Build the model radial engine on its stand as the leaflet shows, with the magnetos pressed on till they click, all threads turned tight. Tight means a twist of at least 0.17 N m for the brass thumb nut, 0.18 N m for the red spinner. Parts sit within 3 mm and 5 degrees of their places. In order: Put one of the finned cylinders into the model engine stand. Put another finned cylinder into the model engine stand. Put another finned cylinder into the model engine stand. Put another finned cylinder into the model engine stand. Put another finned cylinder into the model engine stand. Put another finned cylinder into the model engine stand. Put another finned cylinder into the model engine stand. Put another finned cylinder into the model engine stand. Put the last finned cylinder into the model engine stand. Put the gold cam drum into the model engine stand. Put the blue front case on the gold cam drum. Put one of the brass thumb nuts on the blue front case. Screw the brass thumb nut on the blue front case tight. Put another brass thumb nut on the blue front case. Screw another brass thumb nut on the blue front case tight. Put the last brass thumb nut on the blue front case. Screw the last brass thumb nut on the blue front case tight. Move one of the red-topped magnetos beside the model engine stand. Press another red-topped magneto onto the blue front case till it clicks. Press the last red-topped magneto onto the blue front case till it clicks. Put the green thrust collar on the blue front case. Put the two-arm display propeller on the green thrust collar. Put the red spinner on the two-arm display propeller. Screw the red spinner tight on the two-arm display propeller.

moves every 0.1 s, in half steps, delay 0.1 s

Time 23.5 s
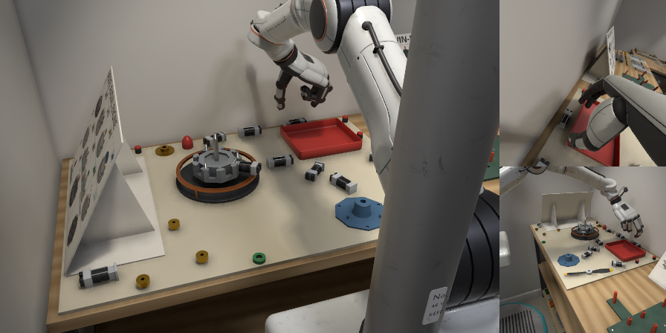C531 R531625554488594530593501536078t521517677i534616678m509616678r486557593l470555585e538535421

R495496516
hold
hold
hold
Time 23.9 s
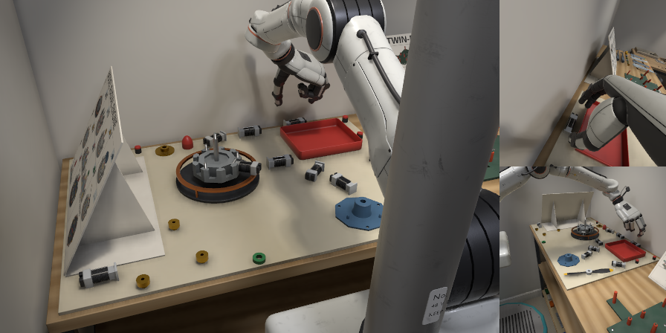C531 R529625557488593534594500535078t521517677i534616678m509616678r486557593l469556585e537539424

hold
hold
hold
R500498498
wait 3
R502504498e500510502
R502518498e500524502
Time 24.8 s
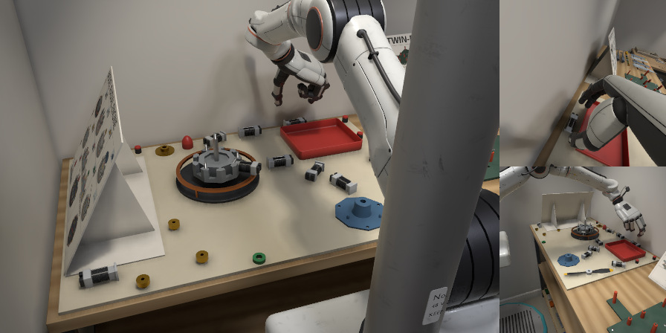C531 R529625557488593534594500535078t521517677i534616678m509616678r486557593l469556585e537539424

R502532498e500536502
R500532498e500538502
R500522498e500530502
R500506498
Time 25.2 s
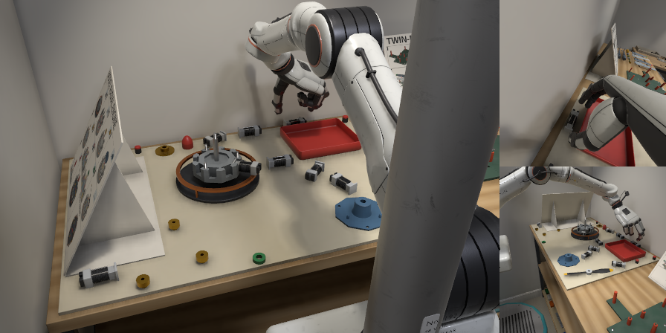C531 R529632557488593534594500535078t521517677i534616678m509616678r486557593l469556585e537545424

hold
hold
hold
hold
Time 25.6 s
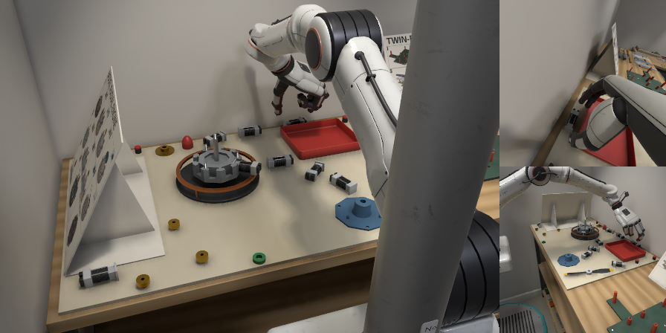C531 R529632557488593534594500535078t521517677i534616678m509616678r486557593l469556585e537547424

R503506512
R505516526
R505530526
R501536518500500502500
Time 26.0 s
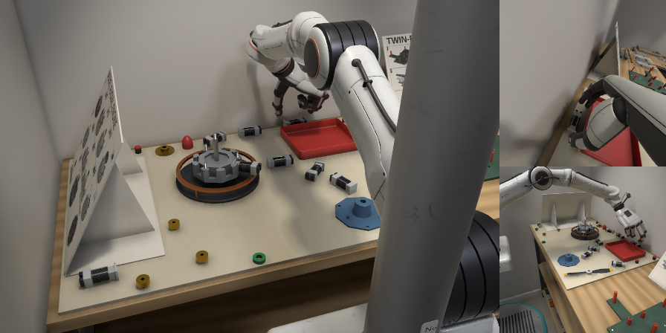C531 R530635561488593533594500535078t521517677i534616678m509616678r486557593l469556585e537551426

R502536506
R502532500
R500524498
R500516498
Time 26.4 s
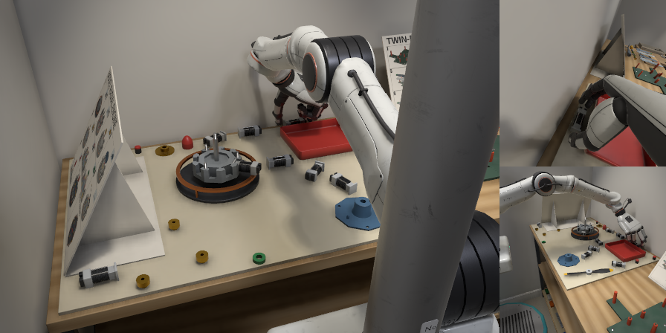C531 R530643563487593533594501535078t521517677i534616678m509616678r486557593l469556585e536558429

R500508498
hold
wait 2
Rt500505500i500495500m500495500
hold
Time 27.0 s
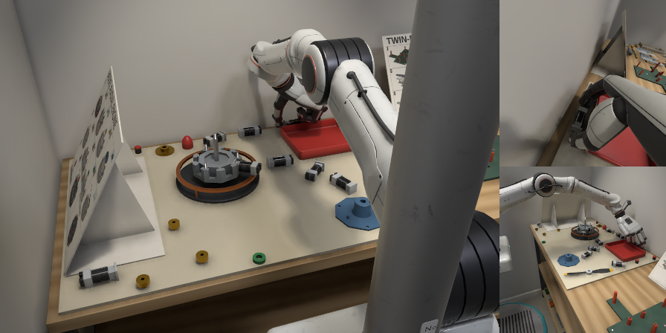C531 R530645563487593533594501535078t521517677i534616678m509616678r486557593l469556585e536559429

Ri500495500m500495500
Rt500504500i500495500m500495500
Rt500504500i500494500m500495500
Rt500499500i500494500m500495500
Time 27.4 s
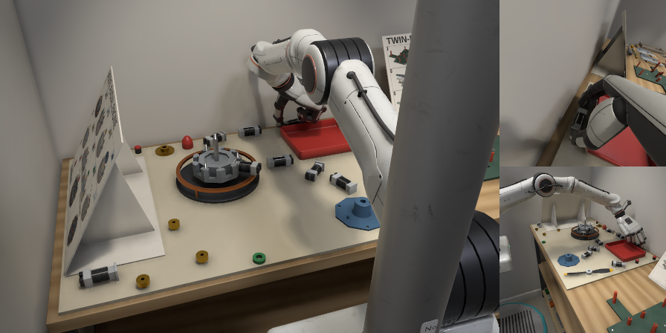C531 R530645563487593533594501535067t521521677i534610678m509610678r486557593l469556585e536559429

Rt501504499i500498499m500499499
Rt501512499i500496499m500497499r500501497l501500497
Rt502521497i499494498m500494498r500500496l501501496
Rt501520497i499491499m500492498r500500496
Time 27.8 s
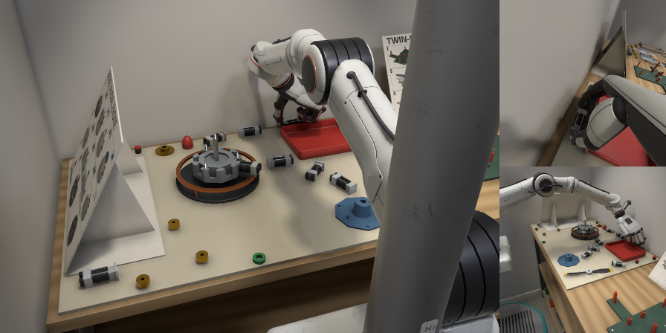C531 R530645563487593533594501535065t521522676i534608678m509608678r486557593l470556584e536559429

R502484498t501520497i499489499m500490498r500500496l501501496
R502462498r500500496
R491440486500504500500r500501496l501501497
R472434467500510500500t501519497i499489498r499501496l500501497
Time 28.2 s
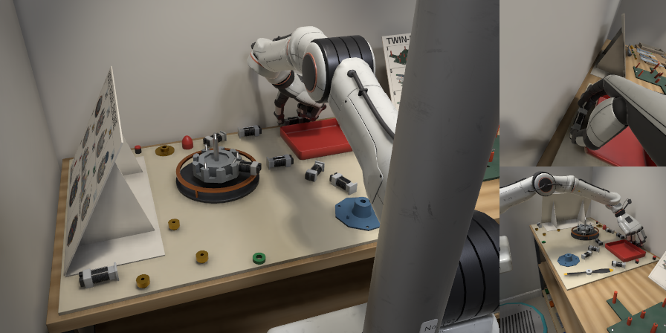C531 R530641563487593534594501535063t521524676i534608678m509608678r486557587l470557579e536557429

R449446444500516500500
R430470421500522500500r499501496l500501497
R416492408498526500500
R414502406498528500500r500501497l500501497
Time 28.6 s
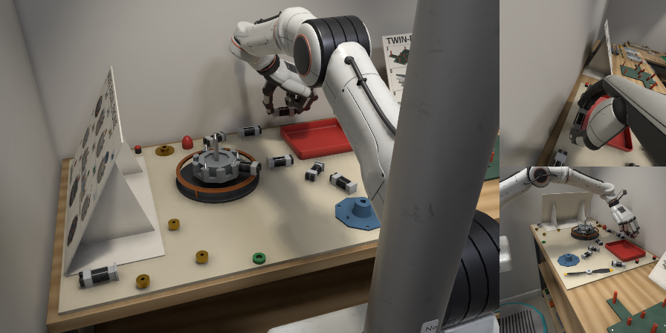C531 R520630552490593536597501524062t521523676i534607678m509607678r486558583l469558575e531548422

R424514414498526500500
R434528423498522500500r500502498
R451542444496516500500
R472552467498510500500
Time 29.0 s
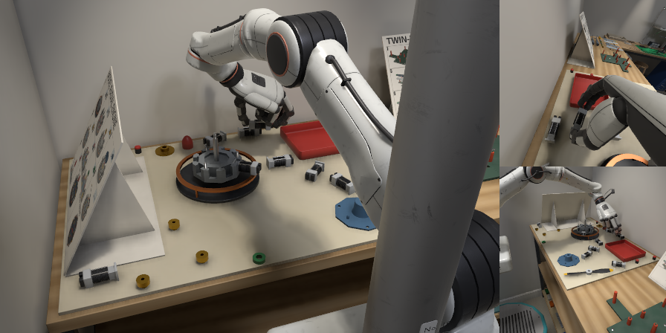C531 R504633534498593537600500505062t521523676i534607678m509607678r486559580l469559573e521546417

R489550483
R498540492
R502524496
hold
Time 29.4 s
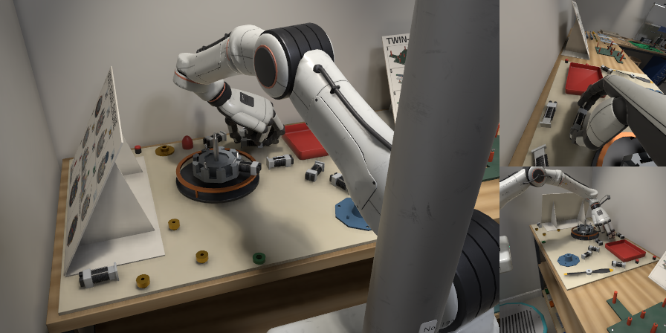C531 R500643529500593537600500500062t521523676i534607678m509607678r486560579l469559573e517551417

hold
R502498498
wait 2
Rt501515498i499492499m500493498r500501500
Rt500505500i500497500m500498500
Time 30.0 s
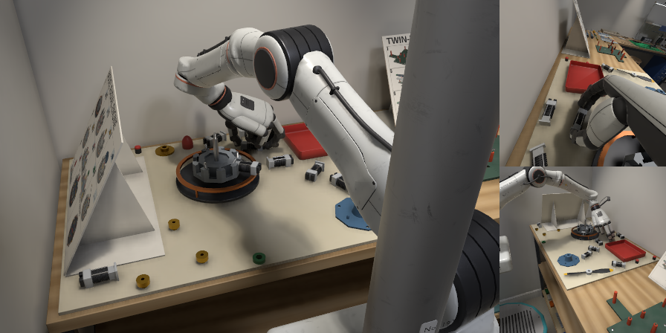C531 R500645529500593536600500501062t521523676i534607678m509607678r486560579l469559573e517551418

Rt500499500i500501500m500501500r500499500
Rt500499500i500501500m500501500r500499500
Rt500499500i500502500m500502500
Rt500498500i500502500m500502500
Rt500495500i500506500m500506500r500500502l500499502
Rt500495500i500507500m500507500r500497504l500500504
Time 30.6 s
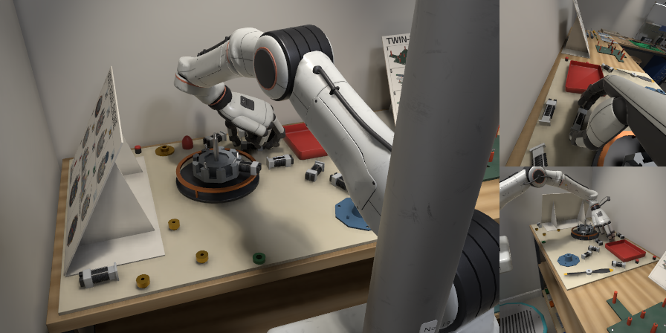C531 R500645529500593536600500501068t521521677i534610678m509610678r486559580l469559573e517551418

Rt500497500r500498508l501497507
Ri499502500l501499504
R502494500r500500504l501498506
R502474500r500500503l501498504
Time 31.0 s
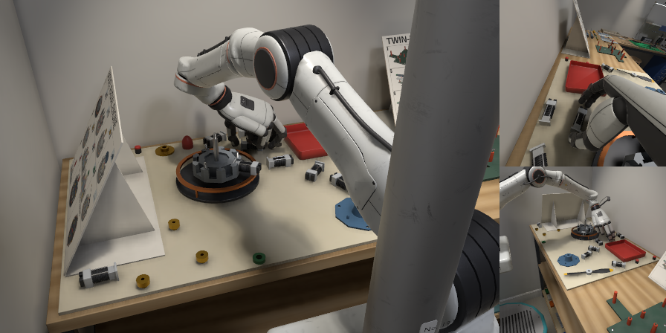C531 R500645529500593536600500501079t521516677i534616678m509616678r486557587l469557579e517551418

R502454498498498500500r500500503l501498504
R504444498496486500500r500500503l500500502
R508452498494474500500t500501500r500500503l500500502
R512468499490462500500r499500503
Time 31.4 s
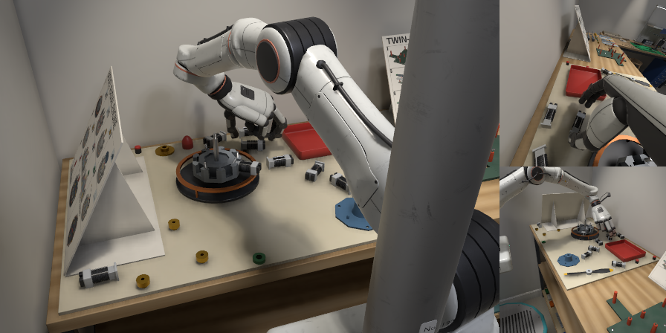C531 R499637529498594535600500505079t521516677i533616678m509617678r486557591l470555583e519546416

R512486499488454497500
R512496499490450496500
R512496499490448496500
R512494499490448496500
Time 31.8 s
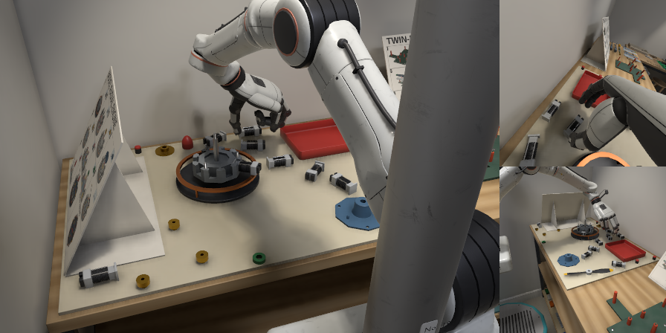C531 R501633529490596525593500538078t521517677i533616678m509617678r486557593l470555585e525535411

R510494500490450494500
R508494500490450492500
R510496500492450492500
R510496498494450492500
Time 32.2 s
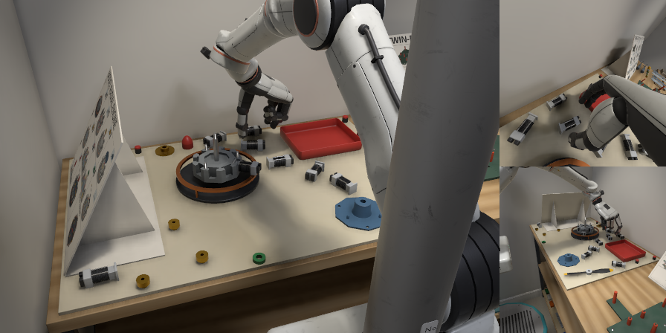C531 R503633528488599512571500571078t521517677i533616678m509617678r486557594l470555585e532529408

R508494498494450492500
R506494498494450492500
R508496498496452490500
R506496498498458492500
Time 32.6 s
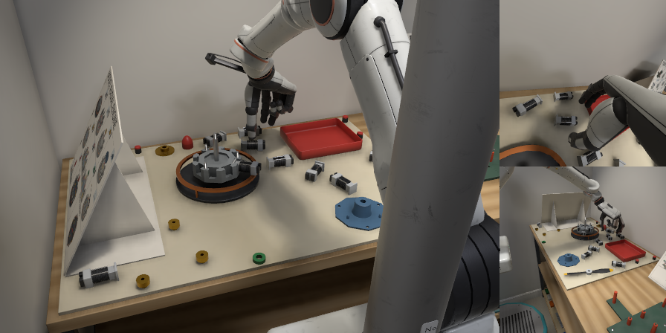C531 R505632528492600502538501592078t521517677i533616678m509617678r486557594l470555585e537525406

R506496498498464492500
R506496498500470494500
R504498498500476496500
R504498498500482498500
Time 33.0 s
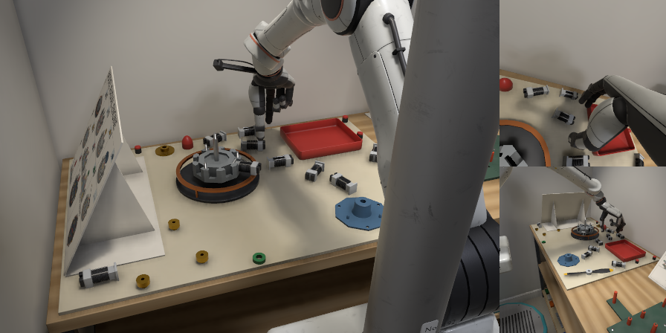C531 R506632528498600499510501600078t521517677i533616678m509617678r486557594l470555585e540524405

R502498498500488498500
R502498498500494500500
hold
hold
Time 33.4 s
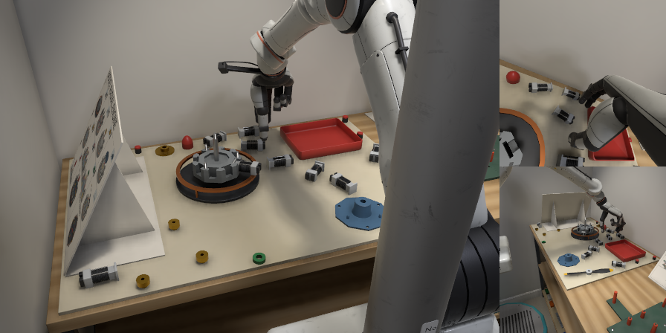C531 R506632528500600499499501600078t521517677i533616678m509617678r486557594l470555585e541523406

R500498498
Rt500503500i500497500m500497500
R496500500t500508500i500492500m500491500
R492502500t500512500i500488500m500488500
R490504502t500511500i500488500m500488500
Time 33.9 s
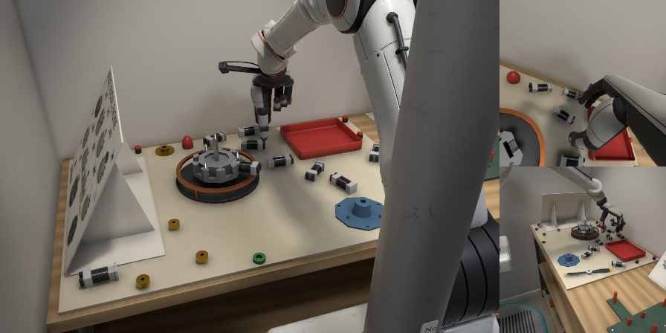C531 R506632528500600499500501600072t521520677i533613678m509613678r486557594l470555585e541524406

R490504502t500510500i500488500m500488500
R490504502500502500500t500509500i500494500m500495500
R492506502t500503500i500496500m500496500
R492506502t500503500
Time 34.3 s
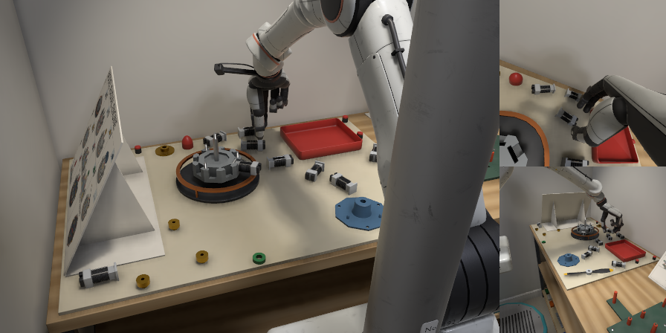C531 R503633528500600499500501600044t521533677i533598678m509598678r486557594l470555585e539525407

R492506500t500502499i500496499m500496499l501500499
R494506500t500502500i500499500m500499500l501500500
R494508502
R494510502
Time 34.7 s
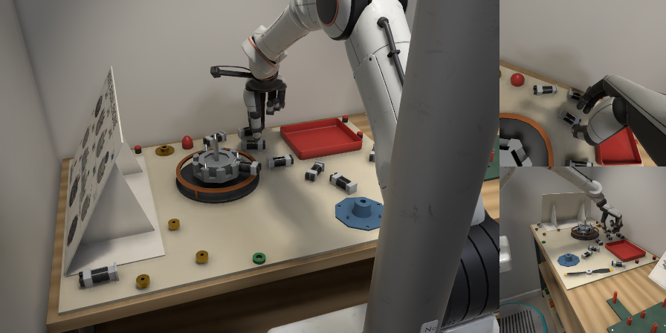C531 R502635529500600499501501600038t521536676i533595678m509596678r486557594l470555584e538526408

R496510500
R498510498
R500510498
R500510498500502500500
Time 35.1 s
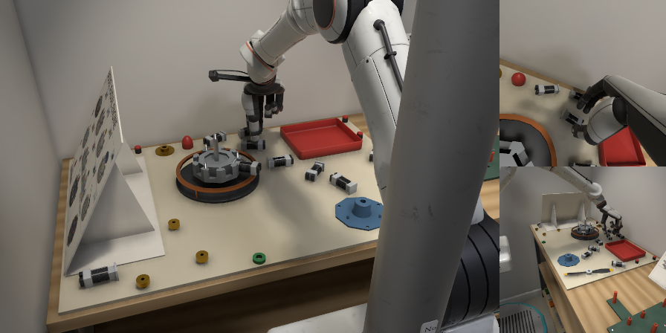C531 R500638529500600499500501600039t521536677i533596678m509596678r486557594l470555585e537528409

R500510498
R500510498
R502512498
R502512500
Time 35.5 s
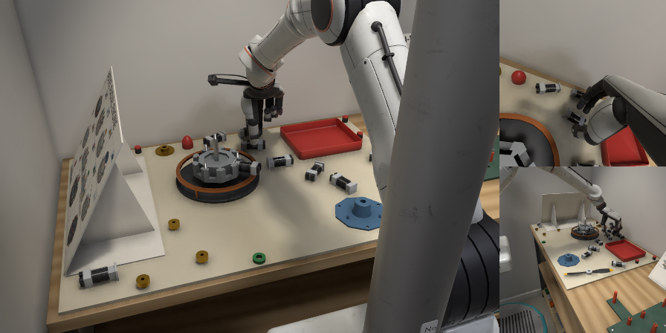C531 R500641529500600499501501600039t521536677i533596678m509596678r486557594l470555585e537529410

R502510500
R502510498
R502510498
R500510498
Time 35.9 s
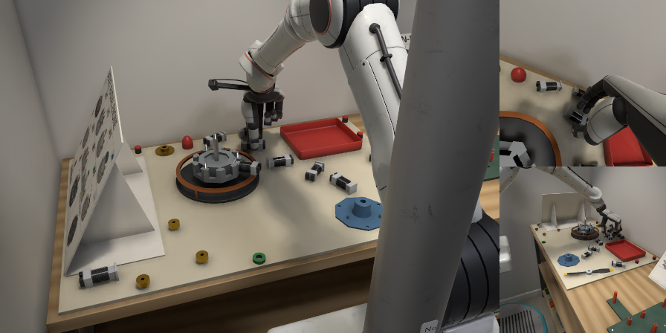C531 R500644529500600499501501600039t521536677i533596678m509596678r486557594l470555585e536530411

R500508498
hold
R502500498
hold
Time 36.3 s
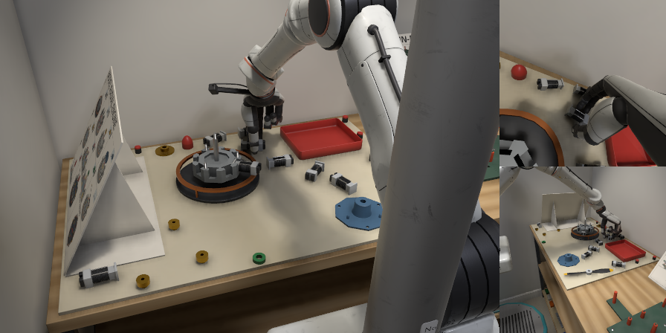C531 R500646529500600499501501600039t521536677i533596678m509596678r486557594l470555585e536530411

hold
Rt500503500i500496500m500497500
Rt500508500i500491500m500491500
Rt500501500i500499500m500499500
Rt501509498i500495499m499495499r500500498l500500498
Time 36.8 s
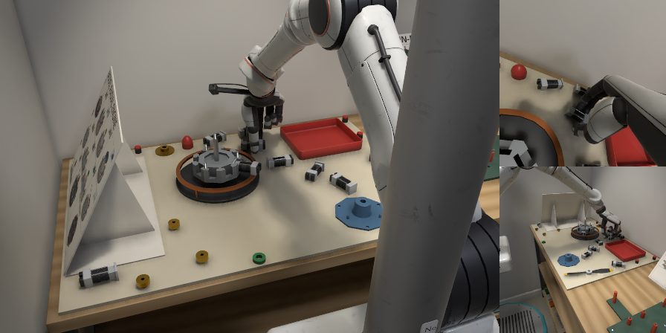C531 R500646529500600499501501600028t521541677i533590678m509591678r486557594l470555585e536530411

Rt500502500i500496500m500497500r501500500l500501500
Rt500503500m500495500r500500501l500500501
Rt499501501i500496500m500495500l500500501
Rt500510497i499496498m500496498r500500499l500500499
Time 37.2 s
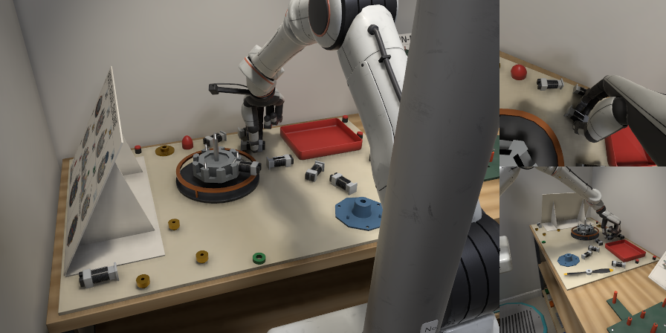C531 R500646529500600499501501600022t522544677i533587678m509588678r486557594l470556585e536530411

Rt502522493i499491497m499491496r500500496l501500496
Rt503528489i498488495m499489494r500500496l501501496
R502494500t503525491i498488496r500500496l501501496
R500476498t503526491i498486495m499486494r500500496l501501496
R500456498500496500500t503528490i498485495r500501496
